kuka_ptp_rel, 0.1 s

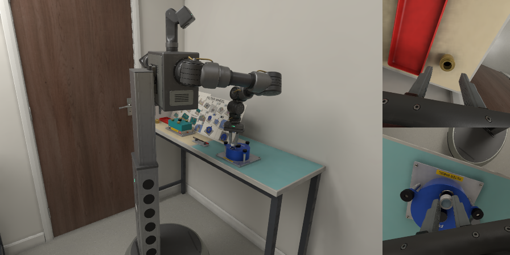R joints 84 11 -113 114 -70 -15 145, 389 -92 111, 0 0 -100, -73 68 0, 23. L joints 60 98 -116 71 -37 20 -172, 134 795 86, 0 0 -100, -89 -45 0, 52. Torso joints 905. Base. Camera -313 -1297 639, 33 89 -30, 94 -34 1

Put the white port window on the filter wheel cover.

R: PTP_REL {A1 -0.35, A2 0.01, A3 -0.18, A4 -0.32, A5 0.18, A6 -0.31, A7 -0.32}
R: GRIP(13.8)
L: PTP_REL {A1 0.02, A2 0.05, A3 0.03, A4 0.07, A5 -0.04, A6 -0.05, A7 -0.02}
